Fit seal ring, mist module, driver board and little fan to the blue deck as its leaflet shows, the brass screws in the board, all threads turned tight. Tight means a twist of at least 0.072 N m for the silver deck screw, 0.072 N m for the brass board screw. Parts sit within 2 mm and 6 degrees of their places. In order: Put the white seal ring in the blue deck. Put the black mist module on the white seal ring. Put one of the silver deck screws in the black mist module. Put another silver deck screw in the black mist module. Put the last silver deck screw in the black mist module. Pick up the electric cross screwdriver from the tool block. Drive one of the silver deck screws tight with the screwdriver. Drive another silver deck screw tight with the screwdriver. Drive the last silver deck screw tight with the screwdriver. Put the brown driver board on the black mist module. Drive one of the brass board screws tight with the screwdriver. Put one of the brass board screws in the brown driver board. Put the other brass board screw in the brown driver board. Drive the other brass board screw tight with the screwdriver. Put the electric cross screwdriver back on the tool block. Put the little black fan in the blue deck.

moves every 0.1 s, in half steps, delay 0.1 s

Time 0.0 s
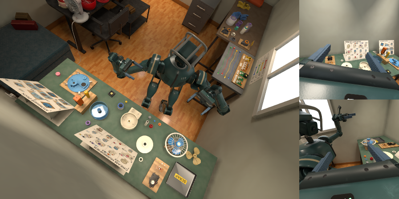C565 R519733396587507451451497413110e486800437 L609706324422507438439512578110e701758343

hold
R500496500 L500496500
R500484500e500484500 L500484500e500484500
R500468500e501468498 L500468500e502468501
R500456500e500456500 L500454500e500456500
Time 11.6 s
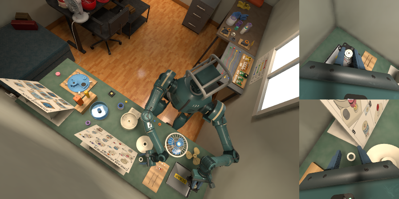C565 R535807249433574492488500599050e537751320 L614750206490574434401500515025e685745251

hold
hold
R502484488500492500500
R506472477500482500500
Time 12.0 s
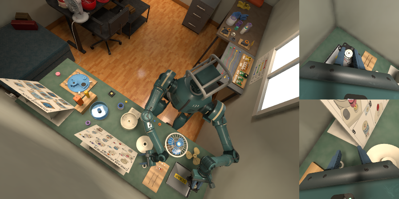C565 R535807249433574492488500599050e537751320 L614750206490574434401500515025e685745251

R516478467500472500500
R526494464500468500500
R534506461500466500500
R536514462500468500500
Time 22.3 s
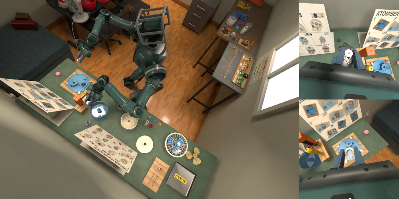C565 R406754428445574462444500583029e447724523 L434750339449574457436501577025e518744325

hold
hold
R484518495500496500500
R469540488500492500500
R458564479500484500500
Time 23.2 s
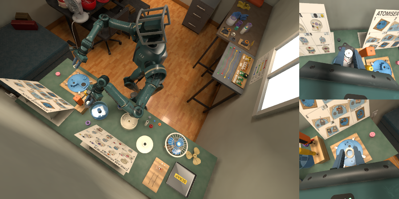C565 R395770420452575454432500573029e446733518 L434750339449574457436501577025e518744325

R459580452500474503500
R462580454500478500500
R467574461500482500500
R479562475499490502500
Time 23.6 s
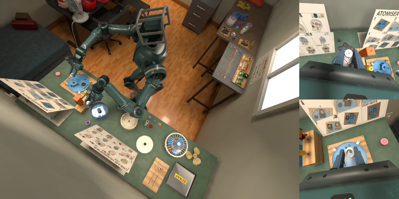C565 R387788410461575446419500558029e445743506 L434750339449574457436501577025e518744325

R489546488499496502500
R497524497
hold
hold
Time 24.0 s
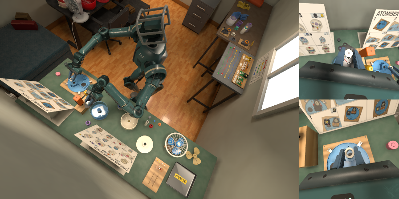C565 R384798407464574444416500554029e446749500 L434750339449574457436500577025e518744325

hold
R501512498
R503526497
R504534495
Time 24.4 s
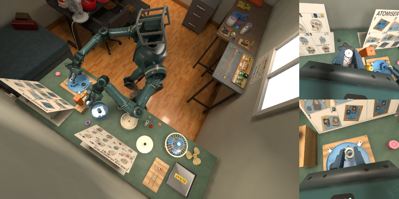C565 R384800406464574444416500554029e446750500 L434750339449574457436500577025e518744325

R504530495
R503524497
R501520498501500498500
R500512500
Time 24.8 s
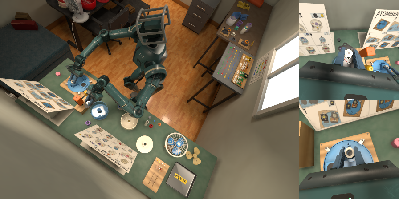C565 R385806406464574444416500554029e447753498 L434750339449574457436500577025e518744325

hold
hold
R500504500
R501508498499500502500
R501510498
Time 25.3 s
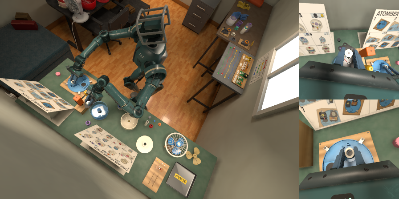C565 R385807406464575444416501554029e447753498 L434750339449574457436500577025e518744325

R500510500
hold
hold
hold
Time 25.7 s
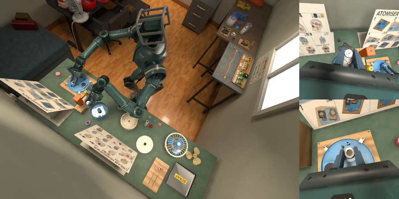C565 R385809405464574444416500554029e448755497 L434750339449574457436500577025e518744325

R502500501500500500510
hold
hold
hold
hold
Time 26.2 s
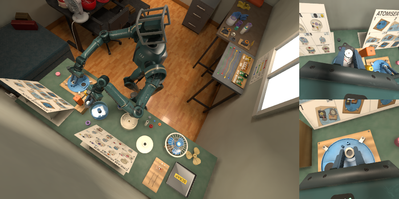C565 R385809406464574444416500554029e448755498 L434750339449574457436500577025e518744325

hold
hold
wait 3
R500478500 L482486516
R500456503 L462474534500502500500
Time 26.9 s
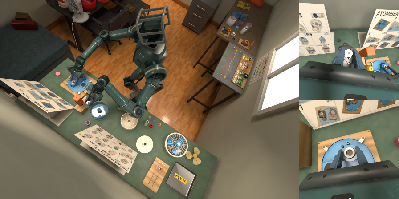C565 R385809406464574444416500554039e448755498 L434750339449574457436500577025e518744325

R504438524500502500500 L442480559500504500500e436470535
R512434548500506500497e490458566 L431494576500504500500e428472545
R520432568498510499500 L429508589500506500500e431476550
R527436581497512500500 L430518593502506501500e436482554
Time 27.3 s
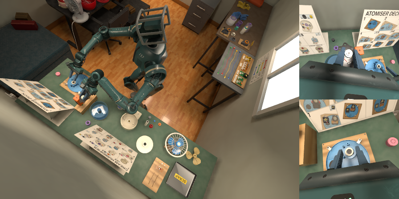C565 R386797410462574445417500556038e446748506 L423747350448575458438501578025e505740332

R532440588499514502497 L433526590500506503500e442492556
R533440586500516500500 L437532588500508503500
R533438586498518499497 L439542589500508500500
R535440584497518500500 L443548587500508500500
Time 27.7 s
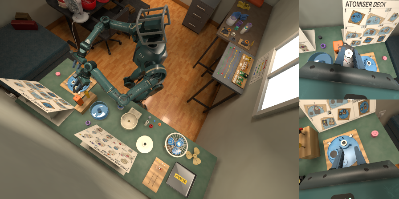C565 R392784429456573448424500565033e448740526 L408752369446574461442500581025e492738345

R535440584499518502497 L444554586502508501500
R535438584499516502500 L446560583502508501500
R536438586499516502497 L447566578502508501500
R536438586498516499500 L450574575502508501500
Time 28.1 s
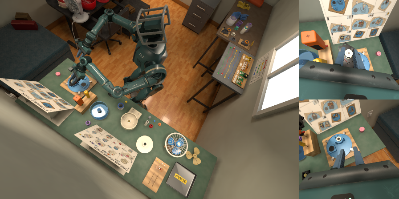C565 R399771447448572453433500574027e455735543 L396763387444575464446501584025e483741360

R534440582498514499497 L455584566502506501500
R531444576500510500500 L459590557502506501500
R524456563500506500497 L469598545e491530552
R516470547500504500500 L478598531500504500500e496524540
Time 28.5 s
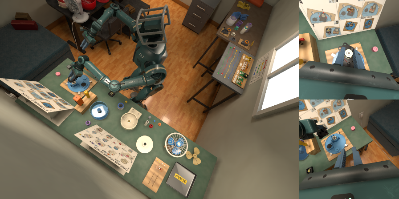C565 R406758464443571458441500581021e465731557 L386780402442575467450500587025e478747375

R507484523500502500497 L487580516
L495560506
L500534500
hold
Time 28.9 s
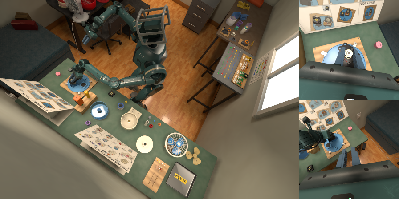C565 R408754471442570459442500582015e469731562 L383796406442574467451500587025e477752382

hold
hold
L496508505
L492516509499500502500e496496517
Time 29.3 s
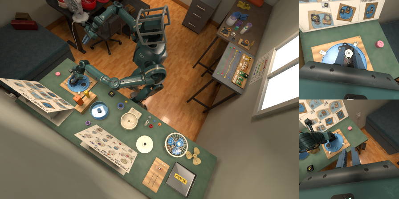C565 R408754470442571459442500582015e469731561 L383798406442574467451500587025e478753382

L495518509e497496513
L497512503e498496506
Re502494501 L499508502
hold
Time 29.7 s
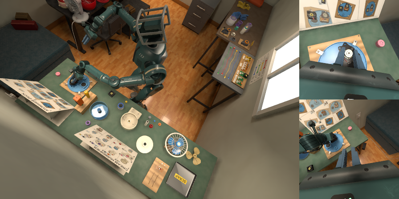C565 R408754470442571459442500582015e469731561 L382801407441574467451500587025e477752384

hold
hold
L500504500
L500508500501500498500
L502512501
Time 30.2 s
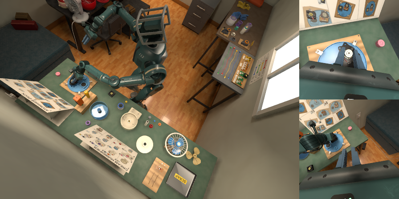C565 R408754470442571459442500582015e469730562 L382802408441574467452500587025e477752385

L502510501
L500510500
L500508500
hold
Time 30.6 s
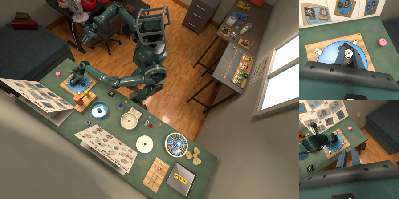C565 R408754470442571459442500582015e469730562 L382804408442574467452500587025e477753385

L500502500
hold
hold
R500500500 L500502500500500500510
L500502500500500500509
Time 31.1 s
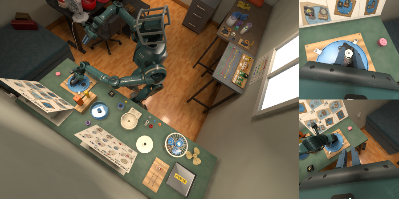C565 R408754471442571459442500582015e469730562 L382804408441574467452500587026e477753386

hold
hold
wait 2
L500476500
L503452503500502500500
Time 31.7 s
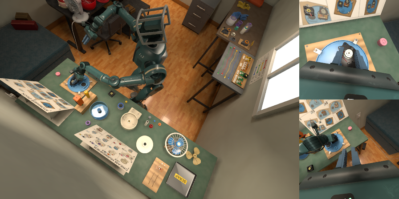C565 R408754471442571459442500582015e469730562 L382804408441574467452500587034e477753386

L520432511500508500500
L538426523500514500479
L560422530499520502500
L576426533499526502500
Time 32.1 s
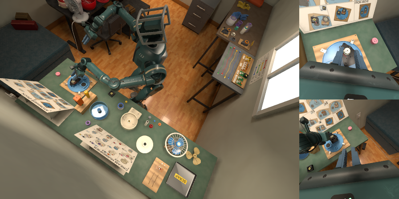C565 R408754470442571459442500582015e469730562 L387790411439574472458500591029e477748378

L589434530499530502500
L594440527499534502500
L601448522502536501500
L604452514502538501500
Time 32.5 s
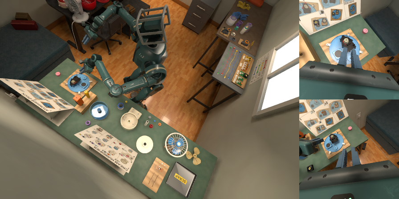C565 R408754471442571459442500582015e469730562 L406776417432572486480500598013e482743363

L607458507499536502500
L608464503499534502500
L608470497500530500500
L603478493500526500500e547486445
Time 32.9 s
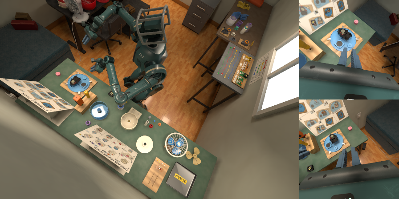C565 R408754471442571459442500582015e469730562 L429767419430571504505500600013e490741348

L583488492500518500500
L559494494500510500500
L532500495
L510500498501502498500
